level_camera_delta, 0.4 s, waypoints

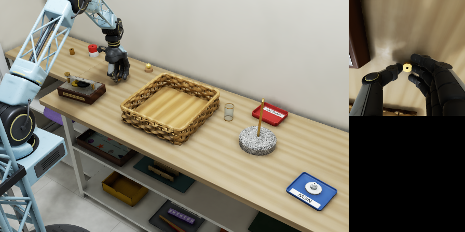R -314 1051 1741, 0 100 0, 43 1 90, 21, tips 0 -22 176, 30 18 177, 0 22 178, -30 15 177. Base. Camera 1887, -1 60 80, 100 2 0

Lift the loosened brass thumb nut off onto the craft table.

R500512500501501499503t500498500i500502500m500502500r500502500
